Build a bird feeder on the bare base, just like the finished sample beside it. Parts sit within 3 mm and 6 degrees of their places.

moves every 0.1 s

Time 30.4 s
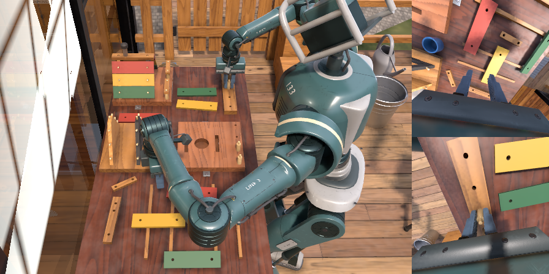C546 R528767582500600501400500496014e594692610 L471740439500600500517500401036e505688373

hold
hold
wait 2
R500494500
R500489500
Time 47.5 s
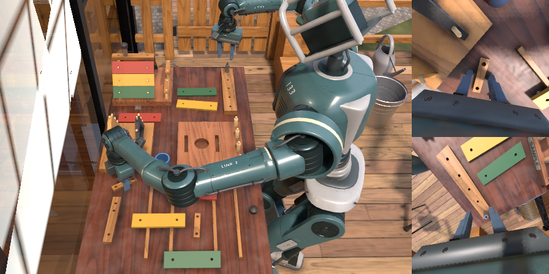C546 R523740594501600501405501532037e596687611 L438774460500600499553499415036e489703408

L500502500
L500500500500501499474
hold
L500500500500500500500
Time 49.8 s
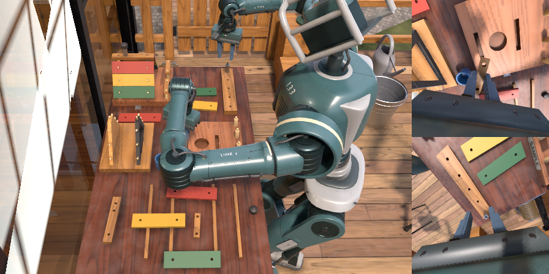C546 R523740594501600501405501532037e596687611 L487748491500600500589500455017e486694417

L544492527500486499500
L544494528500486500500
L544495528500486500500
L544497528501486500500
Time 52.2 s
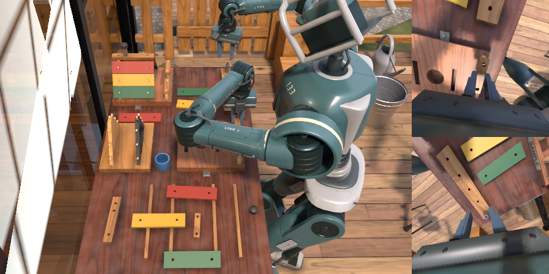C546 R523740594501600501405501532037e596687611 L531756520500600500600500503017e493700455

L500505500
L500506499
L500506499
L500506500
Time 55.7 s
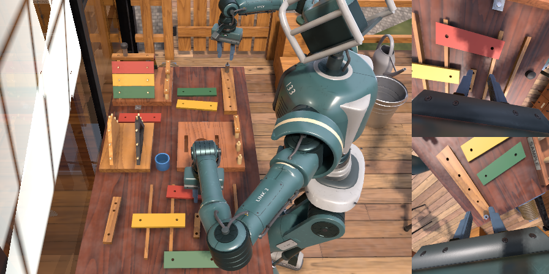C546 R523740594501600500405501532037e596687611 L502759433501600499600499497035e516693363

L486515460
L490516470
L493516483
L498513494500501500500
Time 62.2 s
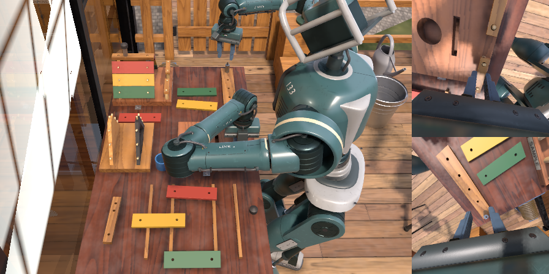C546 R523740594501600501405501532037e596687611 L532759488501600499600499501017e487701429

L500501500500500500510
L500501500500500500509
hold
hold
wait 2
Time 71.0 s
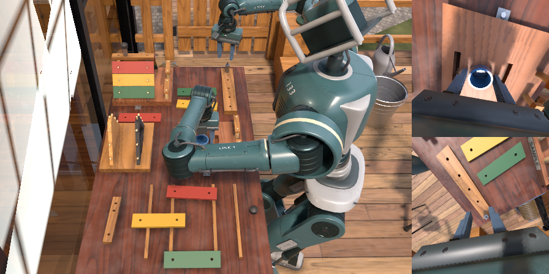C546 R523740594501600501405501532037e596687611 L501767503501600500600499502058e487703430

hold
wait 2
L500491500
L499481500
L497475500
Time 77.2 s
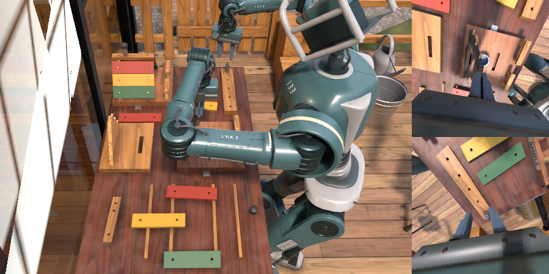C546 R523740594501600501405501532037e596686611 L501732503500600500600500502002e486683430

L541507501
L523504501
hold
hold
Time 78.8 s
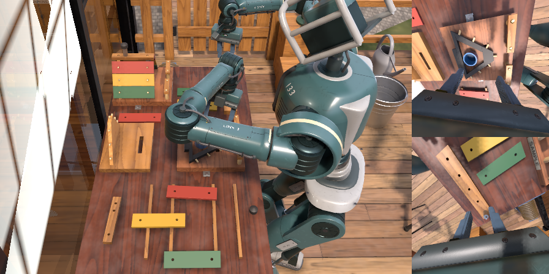C546 R523740594501600501405501532037e596687611 L513740503483598488592511463077e488682443

L502508499493516505500
L502508500493516505500
L501508500494516506500e505490513
L501508500494516506500e506484513
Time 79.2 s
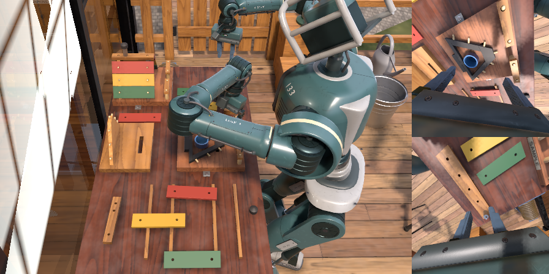C546 R523740594501600501405501532037e596687611 L513744503472595484579514440108e490680449

L501507500494516505500e507487514
L502507501494516505500
L501508500494516506500
L501508500494516506500
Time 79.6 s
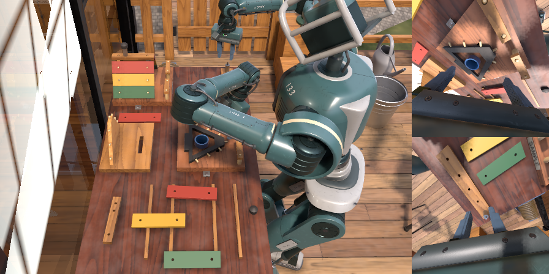C546 R523740594501600501405501532037e596687611 L514747503460590483561513422108e493677454

L501508501494516505500
L501508501494516505500
L501508501494516506500
L501507501494516506500
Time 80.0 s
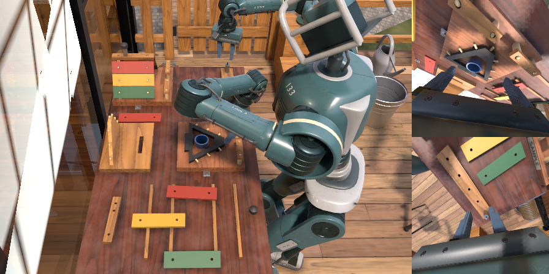C546 R523740594501600501405501532037e596687611 L514750503450586486542510410108e495676460

L500507501494516505500
L500508502494516505500
L500508502494515505500
L501507501495514505500
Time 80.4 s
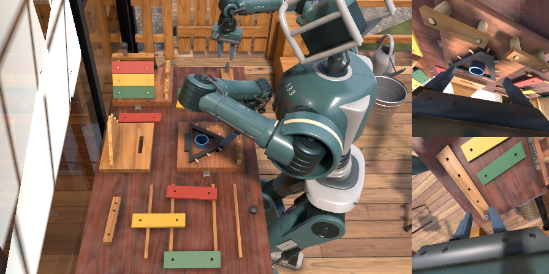C546 R523740594501600501405501532037e596687611 L514753504441580492519504402108e498676464

L500506501496512504500
L500507501497508503500
L500508500
L500507500499501500500
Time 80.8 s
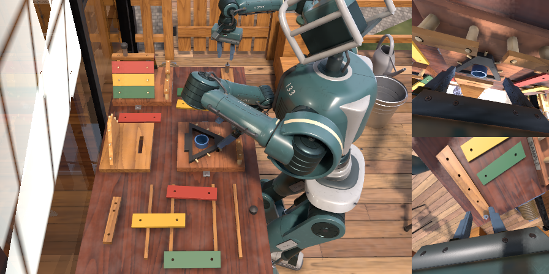C546 R523740594501600501405501532037e596687611 L514756504435576497504499400108e499676467

hold
hold
hold
hold
L500510500501500501500
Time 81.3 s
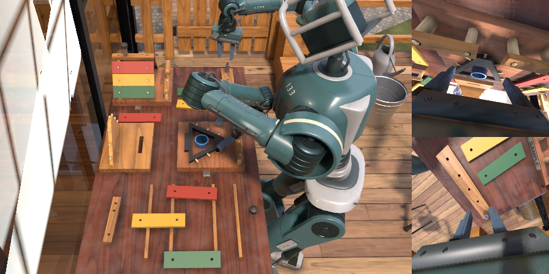C546 R523740594501600501405501532037e596687611 L514758504436576496503498400108e499676467

L500519499501500502500
L500520499
L500516500
L500509500
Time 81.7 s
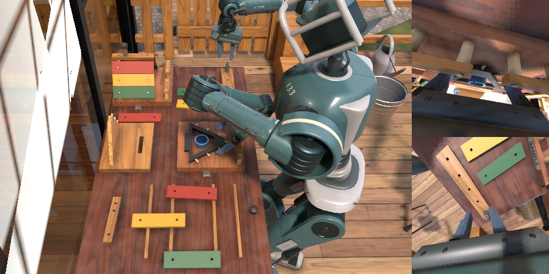C546 R523740594501600501405501532037e596687611 L514765504434575497503499400108e500681469

L500503500
hold
L500500500500500500465
hold
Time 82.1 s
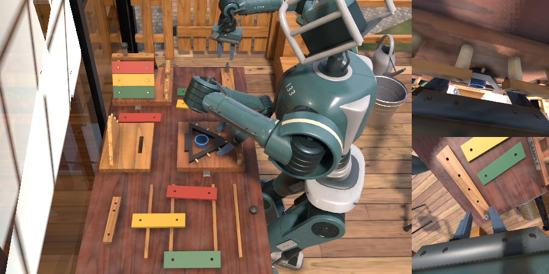C546 R523740594501600501405501532037e596687611 L514766504434575497503499400106e500682470

hold
hold
hold
hold
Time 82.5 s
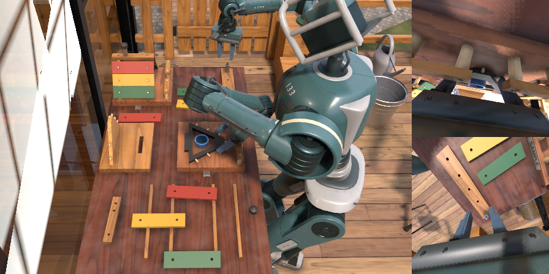C546 R523740594501600501405501532037e596687611 L514766504434575497503499400082e500682470

hold
hold
L500497500500500498500
L500493500500500495500
L498490500501500492500
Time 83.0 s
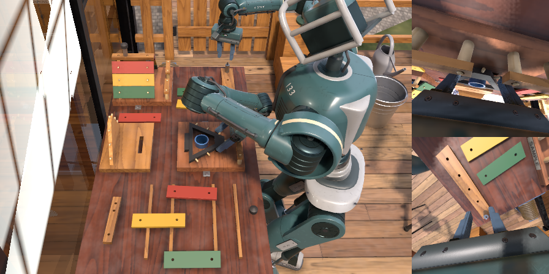C546 R523740594501600501405501532037e596687611 L514764504438579497503499400082e499681468

L498488500501500489500
L497486500500500486500
L496484500500500484500
L494483500500500483500
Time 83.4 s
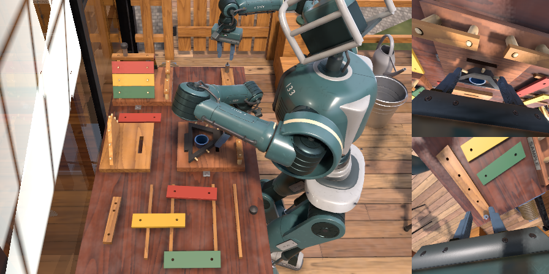C546 R523740594501600500405501532037e596687611 L513758504457590498503499400082e493676456

L493483500500500483500
L492484500501500483500
L491484500501500483500
L490485500500500483500
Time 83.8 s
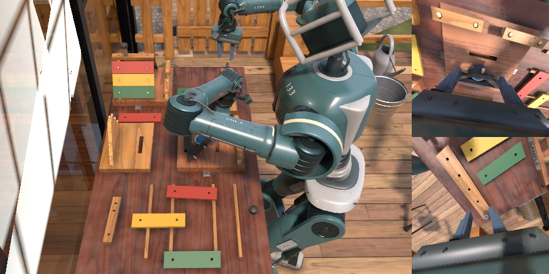C546 R523740594501600501405501532037e596687611 L509751504482598498503499400082e489675441

L490486500500500483500
L489486500501500483500
L488487500501500483500
L487488500500500483500
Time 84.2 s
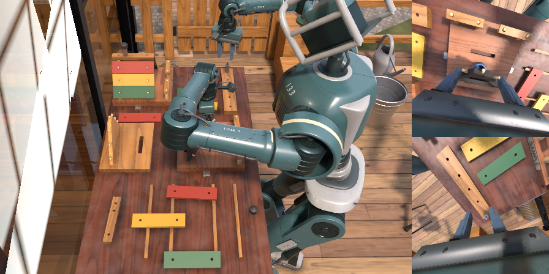C546 R523740594501600501405501532037e596687611 L504745504508600499503499400082e487678432

L486489500500500484500
L485489499501500483500
L485490499501500483500
L485491499500500483500
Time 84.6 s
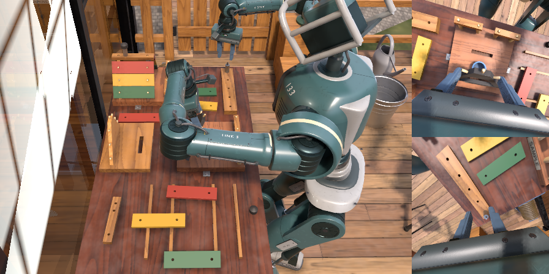C546 R523740594501600501405501532037e596687611 L498740503533594500503499400082e486683429

L484492500500500483500
L484494500500500483500
L484495500500500484500
L484495500501500483500
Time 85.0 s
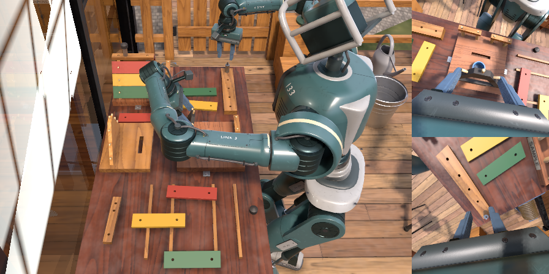C546 R523740594501600501405501532037e596687611 L491737503556583500503499400082e486688432

L483496500501499483500
L485498499500499485500
L487499499500500488500
L491499500500500492500
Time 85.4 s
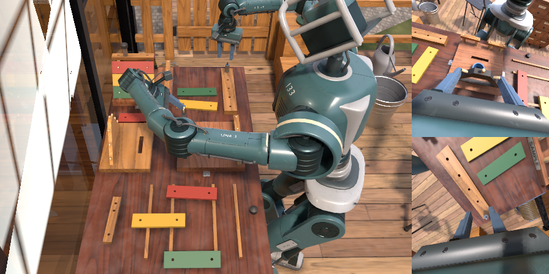C546 R523740594501600501405501532037e596687611 L485736503572569502503499400082e487693440

L494500500500500494500
L497500500
hold
hold
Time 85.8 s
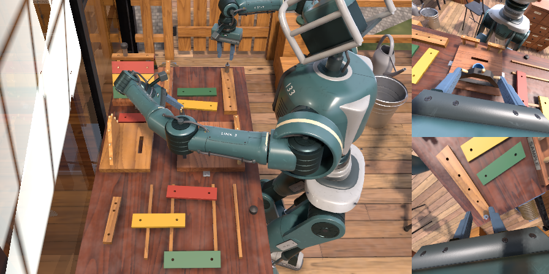C546 R523740594501600501405501532037e596687611 L484736503575566502503499400082e488694443

L500494500
L502487500
L513481500500500501500
L527479500500500502500
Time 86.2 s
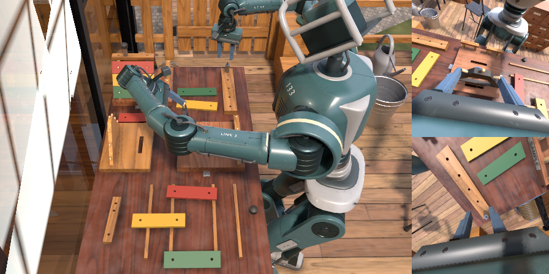C546 R523740594501600500405501532037e596687611 L487730503574567502503499400082e488692441

Re500500499 L540483500501500503500e495489473
L548490501501500503500e496491476
L549499501500500503500
L544506501500500502500
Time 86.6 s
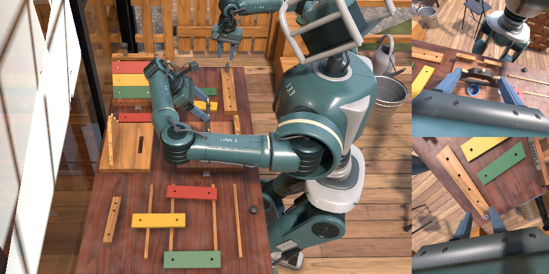C546 R523740594501600500405501532037e596688611 L505727503571570502503500400082e486689430

L530514500501500501500
L516520500
L505520500500500500500
L501515500
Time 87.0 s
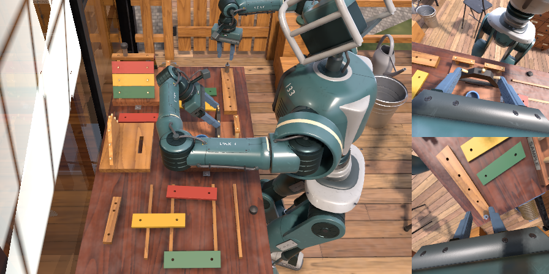C546 R523740594501600501405501532037e596688611 L513735503570571502503500400082e486693428

L500509500
hold
hold
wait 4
L500500501
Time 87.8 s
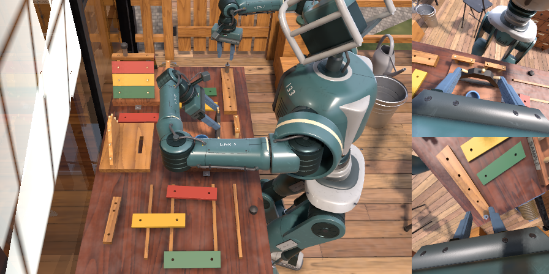C546 R523740594501600501405501532037e596688611 L513737503570571502503500400082e486694428

L500501501
L500503501
L500505500
L500505500
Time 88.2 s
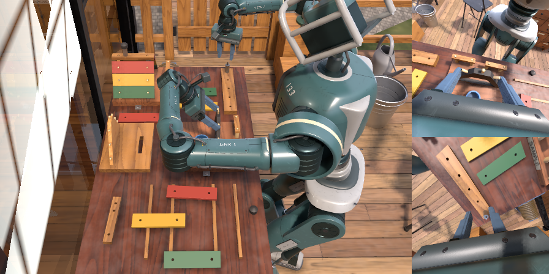C546 R523740594501600501405501532037e596688611 L514738504570571502502500400082e486694429

L500505500
L500506500
L500506500
L500506500
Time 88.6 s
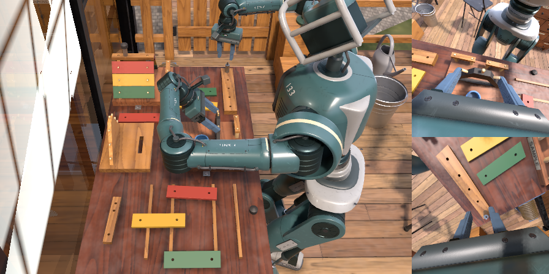C546 R523740594501600501405501532037e596688611 L514741504570571502503500400082e486696429

L500505500
L500505500
L500505500
hold
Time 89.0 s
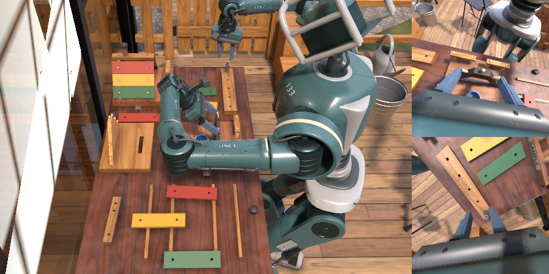C546 R523740594501600501405501532037e596688611 L514742504570571502503500400082e486697429

hold
L500500500500500500510
L500500500500500500508
hold
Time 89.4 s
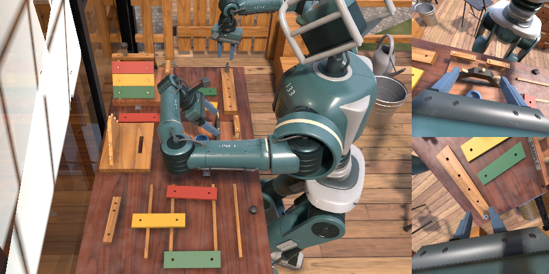C546 R523740594501600501405501532037e596688611 L514743504570571502503500400090e486697429

hold
hold
hold
hold
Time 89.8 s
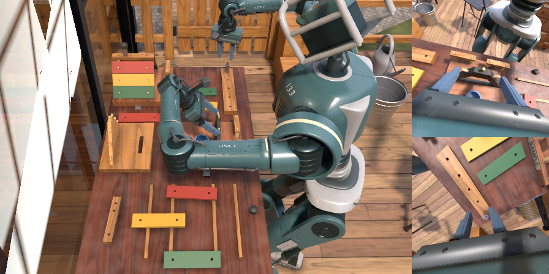C546 R523740594501600501405501532037e596688611 L514743504570571502503500400090e486697429

hold
hold
hold
L500490500
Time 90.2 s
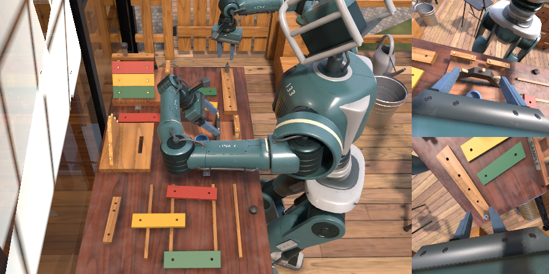C546 R523740594501600501405501532037e596688611 L514742504570571502503500400090e486697429

L500480500e499487498
L500474500
L500474499
L499476496499498500500
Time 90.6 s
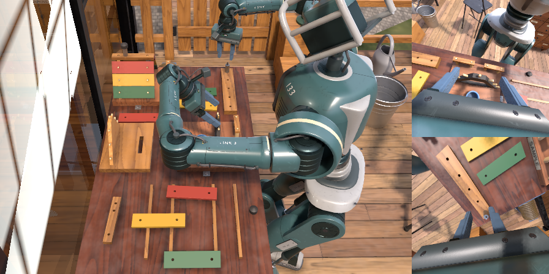C546 R523740594501600501405501532037e596687611 L513732503570572502503500400090e486692428

L498481493498495499472
L496490488496490498500
L494499484493485497500
L494503482492483497500
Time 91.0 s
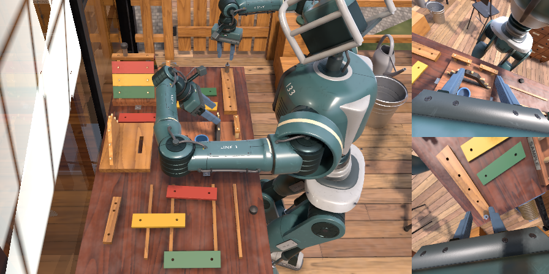C546 R523740594501600500405501532037e596687611 L512728498571570509520492402064e486689421

L493505481492483497500
L493505482492483497500e503496472
L493506482492483497500
L493505482492483498500
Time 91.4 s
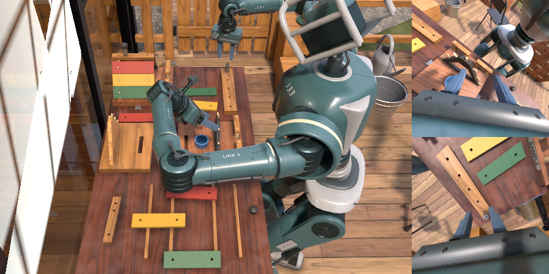C546 R523740594501600500405501532037e596688611 L509730490570569519544480412062e487688408

L493506482492483498500
L493506483492483498500
L493507482492483497500
L493507482492483497500
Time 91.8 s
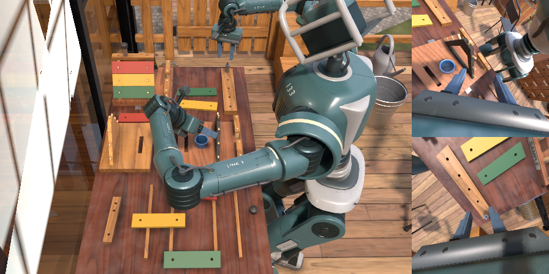C546 R523740594501600500405501532037e596688611 L506733482567569528563468430062e491688397

L493507482492483497500
L493507482492482498500
L493507482492482498500
L493507482492483497500
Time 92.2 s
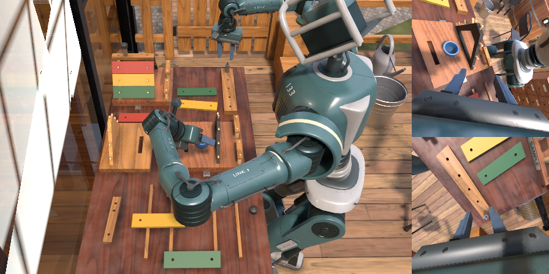C546 R523740594501600500405501532037e596688611 L503736474560571537578458453062e496688386

L492507482492483497500
L492507482493483498500
L492508482492483498500e514496481
L492508482492483497500e514496482
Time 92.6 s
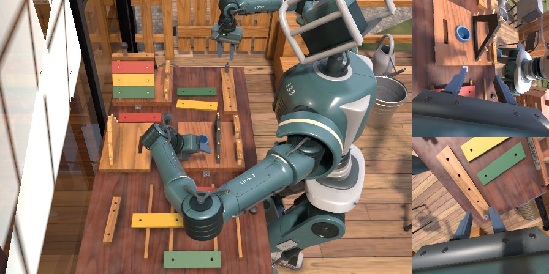C546 R523740594501600500405501532037e596687611 L499739467553573543585451480062e502687377

L492508482492483497500e515497482
L493508481492483498500
L492507481492483498500
L492508481492483497500
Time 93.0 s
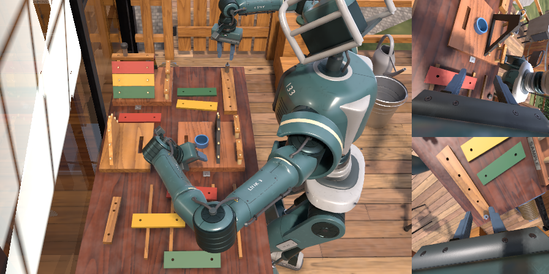C546 R523740594501600500405501532037e596687611 L496743458544577547584447508062e508687370

L492508481492483497500
L492508481492483498500
L492508481492483498500
L492508481492483497500
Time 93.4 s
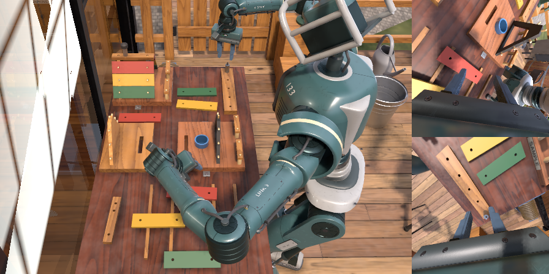C546 R523740594501600501405501532037e596687611 L493746450534581548577446536062e515687364

L492508481492483497500
L492509481492483498500
L492508481492483498500
L492508480492483498500
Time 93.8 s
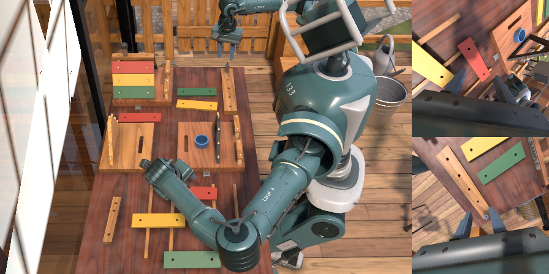C546 R523740594501600501405501532037e596687611 L489750442525585546562449560062e520688360

L492508480492483498500
L493508480492483498500
L493508480492483497500
L493508483493485497500
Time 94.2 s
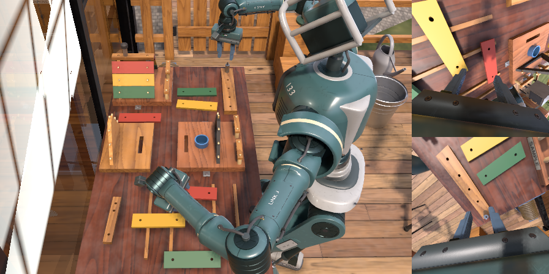C546 R523740594501600501405501532037e596687611 L486753434518589541545455577062e525688357

L494507486494487498500
L496504489496490499500
L498502493498494500500
L499501497499497500500
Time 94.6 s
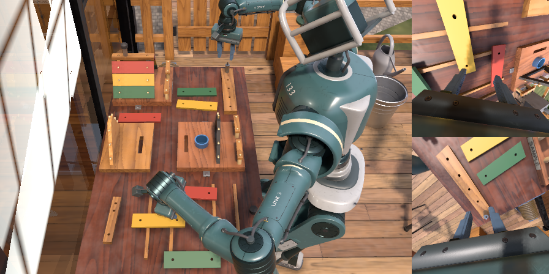C546 R523740594501600501405501532037e596687611 L485755429514591538531460586062e528689356

L499501499
hold
hold
B500500501
B502500509
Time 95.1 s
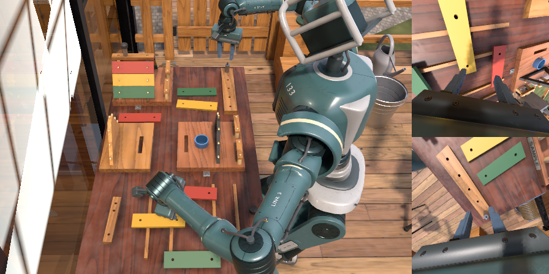C546 R523740594501600501405501531037e596687611 L484755429514592538530460586062e528689356

B506501525
B510502542
B513503555
L500500500 B514503563
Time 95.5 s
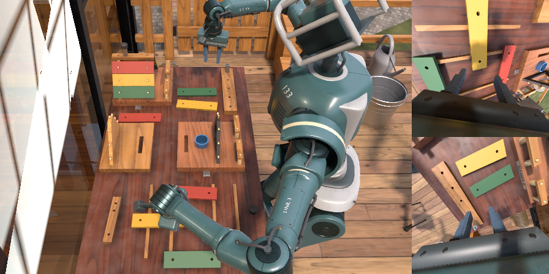C546 R506740585501600501402501521037e577687611 L486755417510592539521460589062e538689350

B515503566
B514503563
B512503554
B509502541
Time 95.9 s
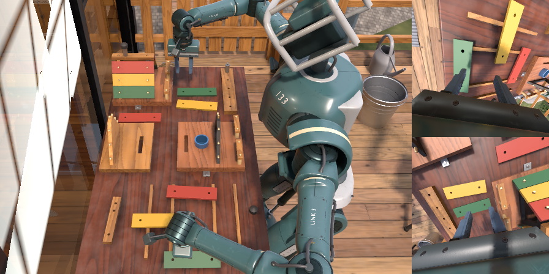C546 R481740568501600501400501502037e546687606 L493755399502591540504460591062e556689342

B506501524
hold
hold
hold
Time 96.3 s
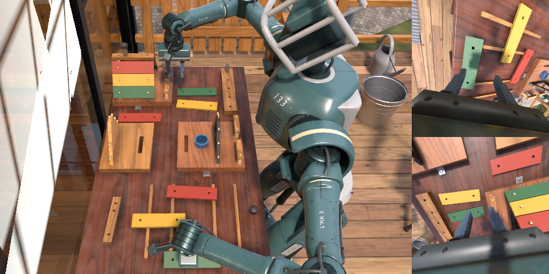C546 R476740563501600501400501498037e539687604 L495755395500591540500460591062e560689341

hold
hold
hold
R493497491499500500500
